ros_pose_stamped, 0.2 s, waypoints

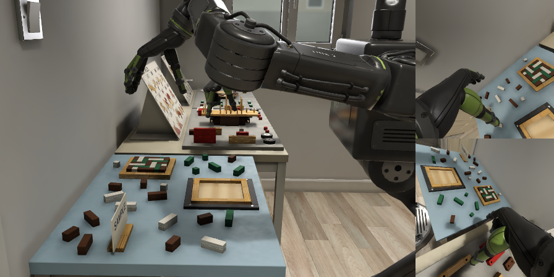R 410 -370 142, -16 6 -98, 73 68 -8, 72, tips 15 -12 123, 16 105 124, 6 44 74, -10 40 66, -21 39 60. L 528 50 282, 0 0 -100, -100 0 0, 96, tips 15 12 123, 21 -106 124, 4 -106 125, -13 -107 122, -28 -104 102. Base. Camera 318 912 419, 10 -95 -28, -99 -11 1
right_pose: {position: {x: 0.4097, y: -0.3695, z: 0.1419}, orientation: {x: -0.401, y: -0.912, z: 0.003, w: 0.087}}
right_gripper: {position: 0.0718}
right_thumb: {thumb_x: 0.0151, thumb_y: -0.0123, thumb_z: 0.1230}
right_index: {index_x: 0.0156, index_y: 0.1055, index_z: 0.1238}
right_middle: {middle_x: 0.0060, middle_y: 0.0436, middle_z: 0.0744}
right_ring: {ring_x: -0.0100, ring_y: 0.0401, ring_z: 0.0661}
right_little: {little_x: -0.0212, little_y: 0.0393, little_z: 0.0597}
left_pose: {position: {x: 0.5281, y: 0.0498, z: 0.2816}, orientation: {x: -0.707, y: 0.707, z: 0.001, w: 0.000}}
left_gripper: {position: 0.0960}
left_thumb: {thumb_x: 0.0150, thumb_y: 0.0120, thumb_z: 0.1231}
left_index: {index_x: 0.0211, index_y: -0.1056, index_z: 0.1242}
left_middle: {middle_x: 0.0039, middle_y: -0.1062, middle_z: 0.1253}
left_ring: {ring_x: -0.0126, ring_y: -0.1069, ring_z: 0.1215}
left_little: {little_x: -0.0282, little_y: -0.1044, little_z: 0.1022}
base: {forward: 0.0000, left: 0.0000, turn_left: 0.000}

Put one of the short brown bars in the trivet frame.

right_pose: {position: {x: 0.4233, y: -0.3386, z: 0.1354}, orientation: {x: -0.269, y: -0.960, z: -0.005, w: 0.073}}
right_gripper: {position: 0.0715}
right_thumb: {thumb_x: 0.0149, thumb_y: -0.0120, thumb_z: 0.1231}
right_index: {index_x: 0.0157, index_y: 0.1056, index_z: 0.1242}
right_middle: {middle_x: 0.0061, middle_y: 0.0436, middle_z: 0.0751}
right_ring: {ring_x: -0.0107, ring_y: 0.0401, ring_z: 0.0662}
right_little: {little_x: -0.0209, little_y: 0.0393, little_z: 0.0597}
left_pose: {position: {x: 0.5282, y: 0.0500, z: 0.2814}, orientation: {x: -0.707, y: 0.707, z: 0.002, w: 0.000}}
base: {forward: 0.0000, left: 0.0002, turn_left: 0.000}
